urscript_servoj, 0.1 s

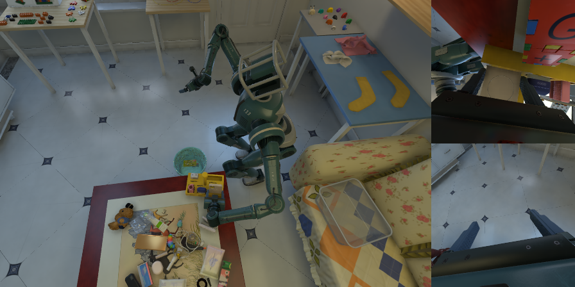R joints -30 130 34 138 68 -86 -58, 410 -332 748, 52 -53 -67, -71 -71 1, 110. L joints 16 74 -29 86 129 -92 74, 342 361 567, -21 -79 -57, 97 -26 0, 73. Torso joints 65. Base. Camera 448 734 1738, -12 -51 -85, -98 19 3
servoj([-0.5182, 2.2687, 0.5931, 2.4077, 1.1886, -1.5019, -1.0179]) # right
rq_move(0) # right
servoj([0.2873, 1.2981, -0.5054, 1.5012, 2.2532, -1.6011, 1.2829]) # left
rq_move(86) # left
set_torso([0.065])
set_base([0.000, 0.000, 0.0000])

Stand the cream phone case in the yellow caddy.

servoj([0.2867, 1.2965, -0.5059, 1.4998, 2.2517, -1.6007, 1.2815]) # left
rq_move(63) # left
set_base([0.000, 0.000, 0.0002])
